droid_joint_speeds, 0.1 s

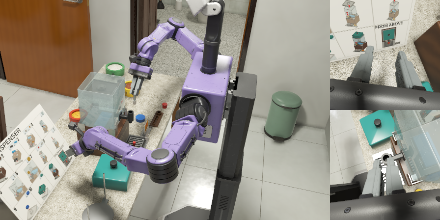R joints 104 45 94 131 84 65 -10, 360 29 300, 11 62 -78, 98 -17 0, 10. L joints 143 86 23 121 65 38 7, 532 315 157, 64 -30 -71, -42 -91 0, 40. Torso joints 817. Base. Camera -56 1389 1206, 16 -80 -57, -97 -23 5

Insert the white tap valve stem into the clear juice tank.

[0.01, -0.29, -0.09, -0.11, -0.26, -0.07, 0.38, 1.00, 0.00, -0.01, 0.00, 0.00, -0.01, 0.00, 0.02, 0.57, -0.001, 0.000, 0.000, 0.00]
